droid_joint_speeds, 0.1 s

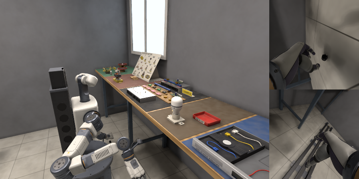R joints 109 133 -95 130 -129 91 -113, 213 -622 502, 0 0 -100, 26 -97 0, 96, tips 15 -12 123, 21 106 124, 4 106 125, -13 107 122, -28 104 102. L joints -30 20 -4 89 -59 -31 39, 310 430 64, 12 69 -71, -98 17 0, 24, tips 15 -19 124, 16 -74 125, 6 -43 74, -10 -40 66, -21 -39 59. Torso joints 187. Camera -48 -1210 1237, 38 87 -31, 91 -40 -3

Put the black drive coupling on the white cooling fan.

[0.00, 0.00, 0.00, 0.00, 0.00, 0.01, 0.00, 0.00, 0.000, 0.000, 0.000, 0.000, 0.000, 0.000, 0.000, 0.000, 0.000, 0.000, 0.000, 0.000, 0.000, 0.000, 0.000, 0.16, -0.11, 0.03, -0.38, -0.35, 0.18, 0.29, 0.74, 0.000, 0.000, 0.000, 0.000, 0.000, 0.000, 0.000, 0.000, 0.000, 0.000, 0.000, 0.000, 0.000, 0.000, 0.000, -0.001]
